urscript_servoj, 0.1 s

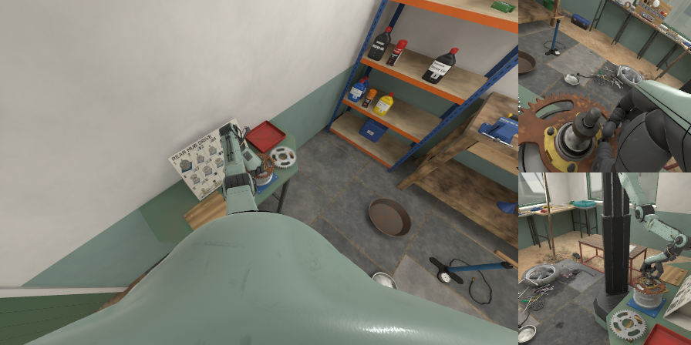R joints -9 40 44 -26 -113 148, 637 -15 143, 8 -11 -99, -77 -64 1, 0, tips 22 42 130, 24 70 131, 8 52 89, -13 48 80. Torso joints 807. Base. Head -3 58. Camera 99 -4 973, 53 -3 -85, -5 -100 0
servoj([-0.1641, 0.7066, 0.7666, -0.4483, -1.9708, 2.5867])
rq_move(254)
set_thumb([0.022, 0.042, 0.130])
set_index([0.024, 0.070, 0.131])
set_middle([0.008, 0.052, 0.089])
set_ring([-0.013, 0.048, 0.080])
set_torso([0.807])
set_base([0.000, 0.000, 0.0000])
set_head([-0.0547, 1.0132])

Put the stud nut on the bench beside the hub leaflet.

servoj([-0.1744, 0.6600, 0.8532, -0.4928, -1.9699, 2.4890])
set_thumb([0.022, 0.043, 0.128])
set_index([0.024, 0.068, 0.129])
set_ring([-0.013, 0.048, 0.079])
set_base([0.000, 0.000, 0.0002])
